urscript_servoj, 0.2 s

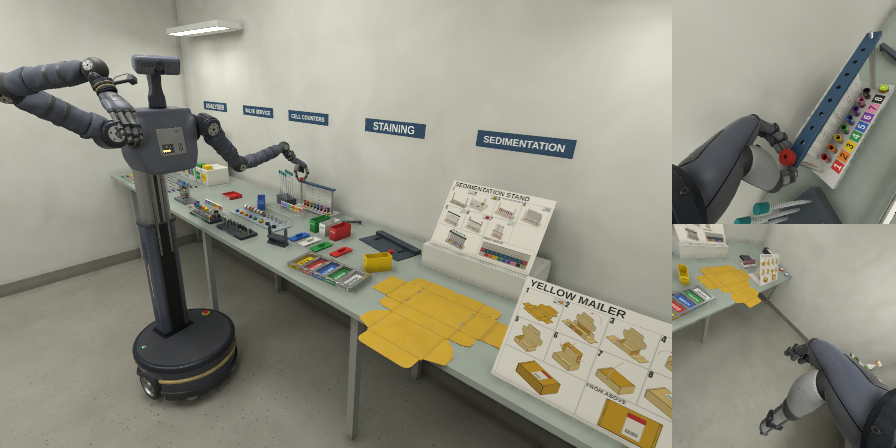R joints 9 120 21 118 109 -69 37, 425 -331 600, 0 0 -100, 100 0 0, 96, tips 15 -12 123, 21 106 124, 4 106 125, -13 107 122, -28 104 102. L joints -14 41 79 68 34 -70 -20, 155 830 200, 0 0 -100, -56 -83 0, 28, tips 15 -25 125, 23 -68 125, 5 -68 125, -10 -41 58, -22 -41 53. Torso joints 882. Base. Camera 1649 -938 777, -53 77 -36, 82 57 2
servoj([0.1529, 2.0934, 0.3581, 2.0641, 1.9029, -1.1999, 0.6503]) # right
rq_move(0) # right
set_thumb([0.015, -0.012, 0.123]) # right
set_index([0.021, 0.106, 0.124]) # right
set_middle([0.004, 0.106, 0.125]) # right
set_ring([-0.013, 0.107, 0.122]) # right
set_little([-0.028, 0.104, 0.102]) # right
servoj([-0.2509, 0.7137, 1.3835, 1.1888, 0.5935, -1.2246, -0.3408]) # left
rq_move(180) # left
set_thumb([0.015, -0.025, 0.125]) # left
set_index([0.023, -0.068, 0.125]) # left
set_middle([0.005, -0.068, 0.125]) # left
set_ring([-0.010, -0.041, 0.058]) # left
set_little([-0.022, -0.041, 0.053]) # left
set_torso([0.882])
set_base([0.000, 0.000, 0.0000])

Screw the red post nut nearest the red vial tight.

servoj([0.1492, 2.0950, 0.3587, 2.0650, 1.9020, -1.1966, 0.6525]) # right
servoj([-0.1362, 0.6590, 1.3158, 1.2908, 0.2000, -1.2545, 0.1637]) # left
rq_move(177) # left
set_thumb([0.015, -0.024, 0.125]) # left
set_index([0.023, -0.069, 0.125]) # left
set_middle([0.006, -0.068, 0.125]) # left
set_ring([-0.010, -0.041, 0.064]) # left
set_little([-0.022, -0.040, 0.057]) # left
set_base([0.000, 0.000, -0.0003])
